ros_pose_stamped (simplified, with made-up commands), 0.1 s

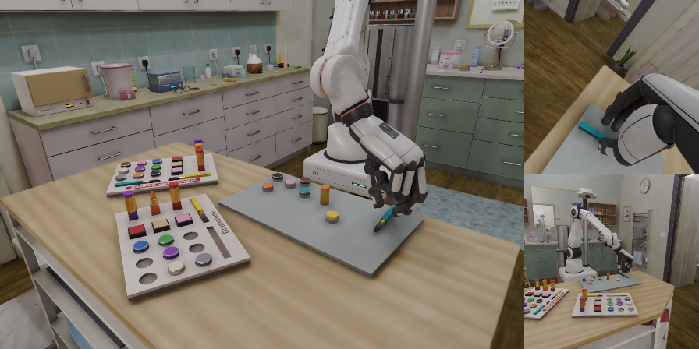R 450 295 55, 0 -1 -100, -4 100 -1, 21, tips 21 45 177, 33 88 178, 9 88 178, -14 57 94, -31 56 85. Base. Camera 1120 524 421, -69 -60 -40, -65 76 -3
pose: {position: {x: 0.4496, y: 0.2953, z: 0.0552}, orientation: {x: 0.020, y: -1.000, z: 0.004, w: 0.003}}
gripper: {position: 0.0213}
thumb: {thumb_x: 0.0213, thumb_y: 0.0451, thumb_z: 0.1770}
index: {index_x: 0.0334, index_y: 0.0877, index_z: 0.1777}
middle: {middle_x: 0.0091, middle_y: 0.0877, middle_z: 0.1777}
ring: {ring_x: -0.0139, ring_y: 0.0571, ring_z: 0.0941}
little: {little_x: -0.0306, little_y: 0.0555, little_z: 0.0851}
base: {forward: 0.0000, left: 0.0000, turn_left: 0.000}

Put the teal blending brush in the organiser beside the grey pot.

pose: {position: {x: 0.4499, y: 0.2952, z: 0.0529}, orientation: {x: 0.020, y: -1.000, z: 0.005, w: 0.003}}
gripper: {position: 0.0211}
thumb: {thumb_x: 0.0215, thumb_y: 0.0452, thumb_z: 0.1770}
middle: {middle_x: 0.0091, middle_y: 0.0885, middle_z: 0.1781}
ring: {ring_x: -0.0139, ring_y: 0.0571, ring_z: 0.0942}
little: {little_x: -0.0303, little_y: 0.0556, little_z: 0.0852}
